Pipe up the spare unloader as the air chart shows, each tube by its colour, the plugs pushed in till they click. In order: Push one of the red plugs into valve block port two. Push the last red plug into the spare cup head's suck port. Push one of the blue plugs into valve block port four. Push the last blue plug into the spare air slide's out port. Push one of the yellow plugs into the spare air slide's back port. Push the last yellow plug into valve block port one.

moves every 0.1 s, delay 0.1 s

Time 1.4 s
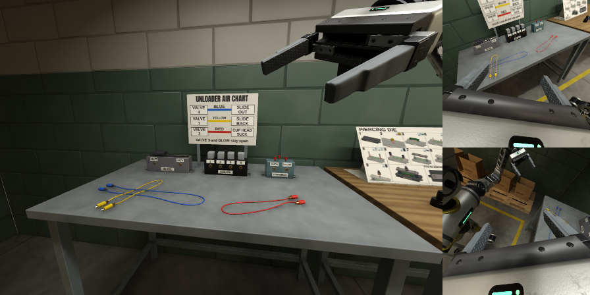C511 R522488302412545489468459585110e603525288 L406510298548536580572535440110e374557231 E498512

hold
R500498500 L500498500
R500492500e500492500 L500492500e500492500
R500484500e500484500 L500484500e500484500
R500478500e499478500 L500478500e500478500
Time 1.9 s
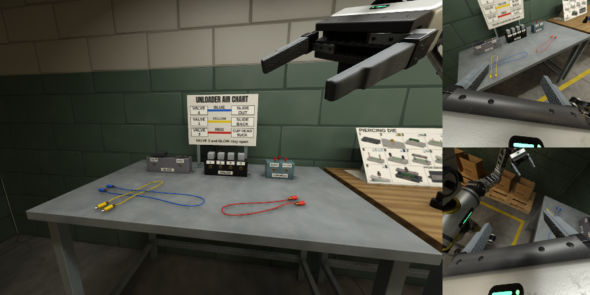C511 R522488302412545489468459585110e603526288 L406509298548537580572535440110e374558231 E498512

R500475500e498477501 L500475500e499475499
R500476500e499477500 L500476500e499476499
R500479500e500480500 L500480500e500480500
R500480500e500480500 L500480500e500480500
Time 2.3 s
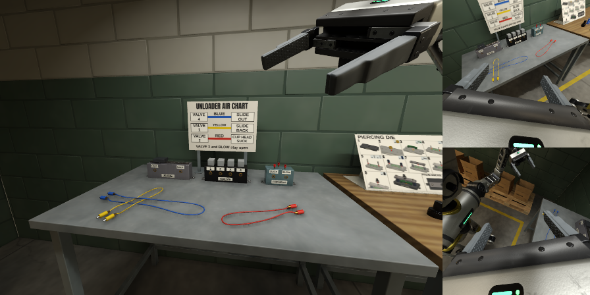C511 R522486302412545489468459585110e602525289 L406508298548537580572535440110e373556230 E498512

R500481500e500480500 L500480500e500480500
R500481500e501481500 L500481500e500481500
R500480500e501480500 L500481500e500481500
R500483500e502482499 L500483500e501483501
